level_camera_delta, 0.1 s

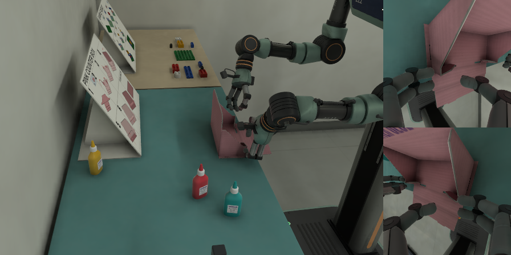R 180 612 1089, -13 81 -58, -32 51 79, 32, tips 0 -25 130, 12 24 131, -12 24 131. L 197 635 918, -24 83 51, 1 -52 85, 40, tips 0 29 130, 12 -28 131, -12 -27 131. Base. Camera 1525, 2 53 85, 100 -3 0

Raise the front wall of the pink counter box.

R496458505496470523499t500500500i500500500m500501500 L509495501493523516503t500502500i500498500m500498500 B500500500
